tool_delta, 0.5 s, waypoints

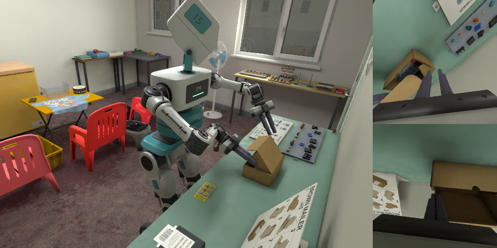R 364 637 920, 74 33 -58, 63 -4 78, 2. L 506 569 1116, 42 81 -42, 89 -29 35, 22. Base. Camera 1520, 2 44 90, 100 -5 0

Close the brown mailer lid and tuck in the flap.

R500500500500500500498 L434439484559541572551 B500500500
